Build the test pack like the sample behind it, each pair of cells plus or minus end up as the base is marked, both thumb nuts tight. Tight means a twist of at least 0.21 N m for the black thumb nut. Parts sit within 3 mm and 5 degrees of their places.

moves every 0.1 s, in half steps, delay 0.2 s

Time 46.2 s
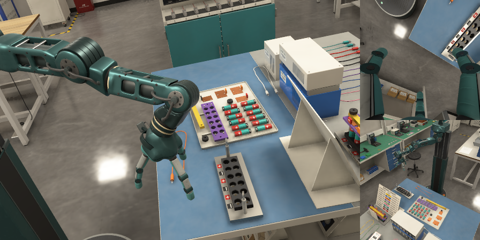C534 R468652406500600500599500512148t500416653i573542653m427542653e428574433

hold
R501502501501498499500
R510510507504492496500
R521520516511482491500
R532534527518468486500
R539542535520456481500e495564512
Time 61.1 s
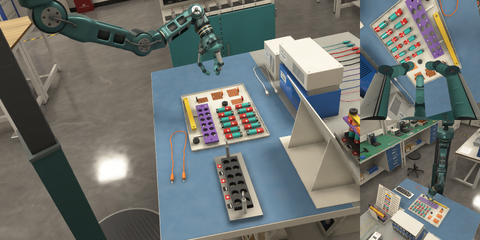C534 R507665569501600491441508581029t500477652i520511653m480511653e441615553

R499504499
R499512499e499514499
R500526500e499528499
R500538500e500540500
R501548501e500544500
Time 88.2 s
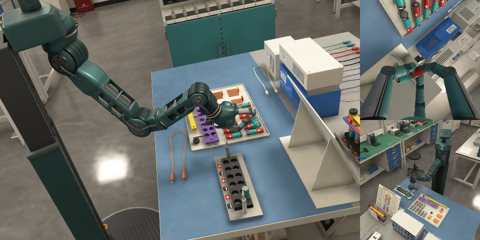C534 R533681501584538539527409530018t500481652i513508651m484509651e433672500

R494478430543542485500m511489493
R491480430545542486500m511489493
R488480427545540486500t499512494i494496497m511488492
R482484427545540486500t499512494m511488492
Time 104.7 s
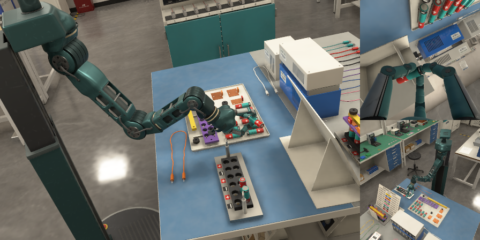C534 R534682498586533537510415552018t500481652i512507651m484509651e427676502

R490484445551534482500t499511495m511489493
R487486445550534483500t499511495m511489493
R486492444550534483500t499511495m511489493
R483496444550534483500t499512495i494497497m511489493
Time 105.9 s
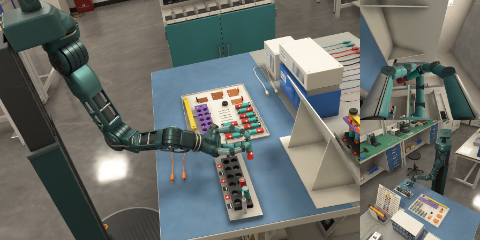C534 R524680463597492476480417448018t500482652i513507651m484509651e409683500

R473542467541522491500t499511495i495497498m511488493
R479542476531518493500t499511495i496497498m510488493
R484536485521512495500t499511495m510488493
R490528491513508498500t499511495m510487493
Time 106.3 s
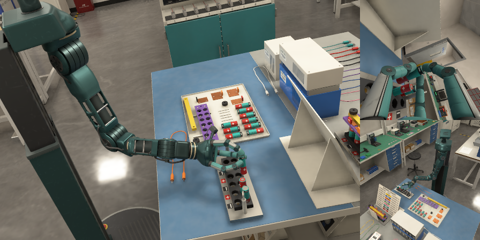C534 R517689453589498454461444427018t500482652i513507651m484509651e403685503

R496516496t499511495m511487493
Rt499511495m510487493
Rt499511495m510487493
Rt499511495m510488493
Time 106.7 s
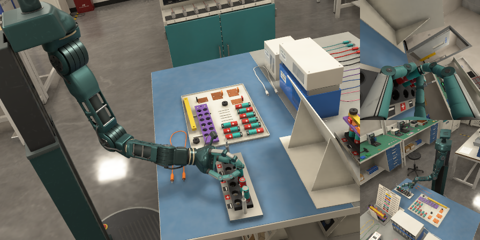C534 R515694451587500450457450425018t500482652i513507651m484509651e402685503

Rt499511495m510487493
Rt499511495m510487493
Rt499511495i496498498m510487493
Rt499511495m510487493
Rt499511495m510487493
Rt499511495m510488493
Rt499511495m510488493
R500502500501500501500t499511495m510487493
R500506500t499511495m510487493
R500508500t499511495m510487493
R500512500t499511495m510487493
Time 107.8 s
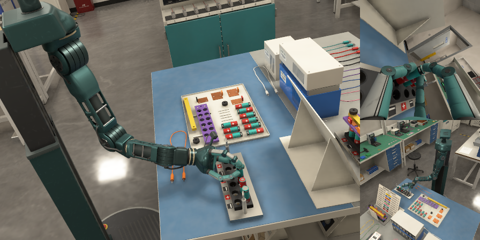C534 R515695451587501450457450425018t500482652i513507651m484509651e402685503

R500512500t499511495m510487493
R499512501t499511495m510487493
Rt499511495m510487493
Rt499511495m510488493
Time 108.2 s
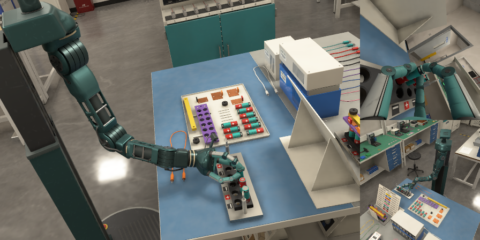C534 R515697451587501450457450425018t500482652i513507652m484509651e402685503

Rt499511495m510488493
Rt499511495m510488493
R500502500t499511495m510487493
R500506500t499511494m510487493
R500510500t499511494m510488493
R500512500t499511495m510488493
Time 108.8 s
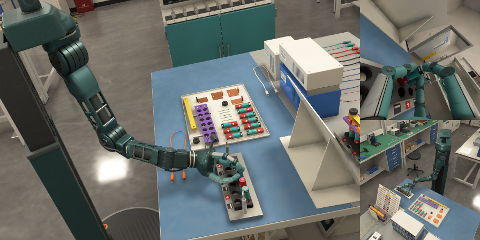C534 R515698451587501450457450425018t500482652i513507651m484509651e402685503

R500510500t499508497i497498499m508492496
R500506500t500503499i499499500m503497499
Rt500499500i501500500m499500500
Ri501501500
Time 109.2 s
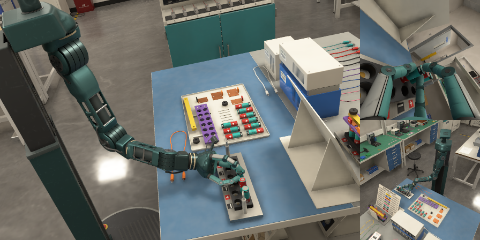C534 R515700451587501450457450425019t500481652i513508652m484509651e402685503

Rt500499499i502501499m499501499
Rt500498500i502501500m498501500
Rt500497500i503502500m498501500
Ri502501500m498501500
Ri504503500
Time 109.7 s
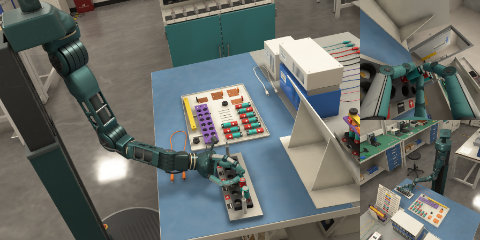C534 R515700451587501450457450425023t500479652i515508651m482511651e403685503

R500500500i504502501m499500501
Rt500499500i504502501
Rm499500501
hold
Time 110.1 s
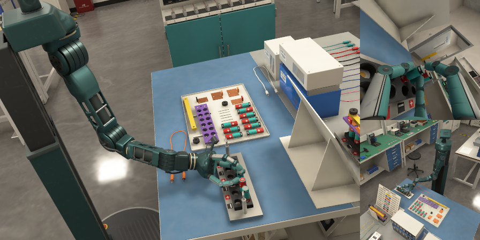C534 R515700451587501450457450424030t500476652i520511652m480512652e403685503

R499498501
R493492505
R483482509
R472468516500498500500
R471456523494496500500t500499500
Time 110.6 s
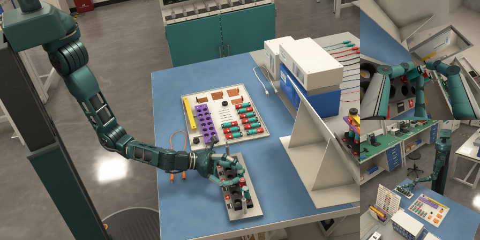C534 R514699451587501450457450424032t500476652i521512652m479512652e401686504

R491444527479488502500t500503499i496497498m504497498
R517436532461480505500t500501500i499500500m501500500
R534438534448474507500t500503499i496498498m504498498
R539446538447470508500t500499501i502501501m498501501
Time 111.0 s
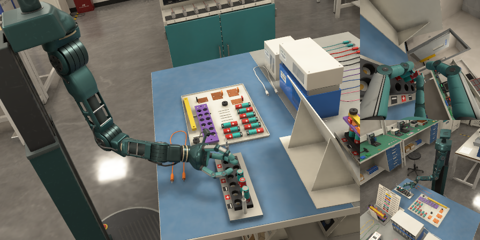C534 R510689457590498456463442427028t500477652i519511652m481511652e398686506

R538454542445468510500
R536462546447468511500
R534470549447468511500
R531476552448468513500
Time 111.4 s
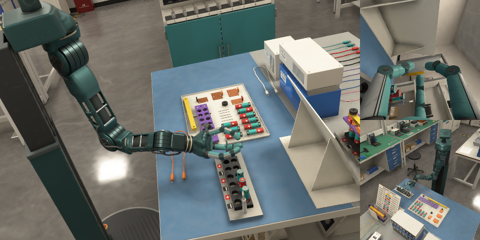C534 R518678465597491479481416449030t500476652i520511652m480511652e405685502

R528484552447468514500
R525488555448466515500
R521494557451464515500
R518500557451464515500
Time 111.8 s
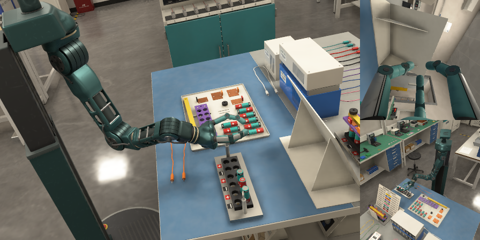C534 R525674477600496505497402483031t500476653i520512652m480512652e413682500

R516508557451464515500
R511510559453464517500
R506514559454462518500
R502516561456460519500
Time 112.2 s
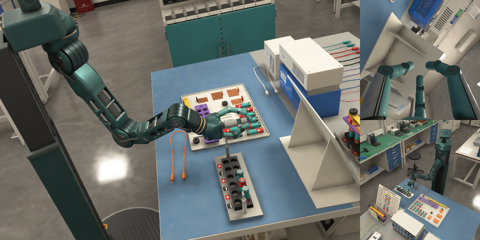C534 R528675490595513529508402519031t500476653i520512652m480512652e421679500

R499520561456460519500
R496522561457460518500
R493526561458458516500
R490528561460456518500
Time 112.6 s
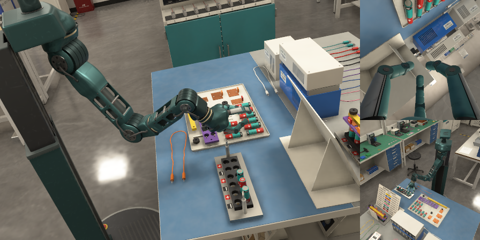C534 R528679502582535545510413548031t500476653i520512652m480512652e427676501

R486526560460456518500
R483528560460456518500
R482530559461456516500
R480530558461454516500
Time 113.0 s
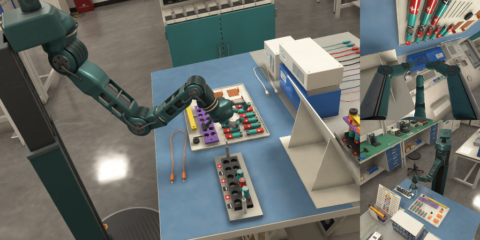C534 R525685514561559553500432574031t500476653i520512652m480512652e434672506

R480528555461454513500
R480528552462454512500
R480528549462452512500
R481526545461452510500
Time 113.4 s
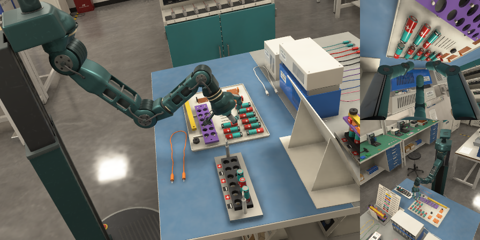C534 R521692526536579550480455587031t500476653i520512652m480512652e438670514

R484524539462454509500
R485520535464456508500
R487514529469464507500
R490510520475472504500
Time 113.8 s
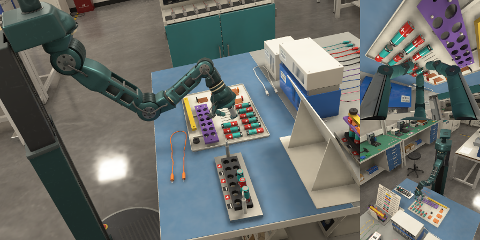C534 R516698535514593534453476585031t500476653i520512652m480512652e440668522

R494506513482480502500
R495504509487486502500
R499500504
hold
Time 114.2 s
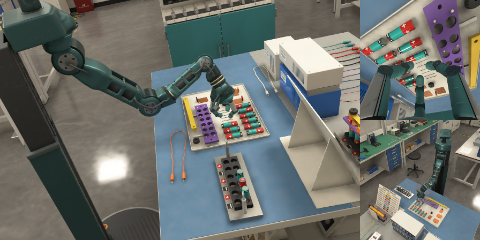C534 R513701540504599516434490575031t500476653i520512652m480512652e440667528

R500498500500500500500
hold
R500500500 B500500499
B500500489
B500500472
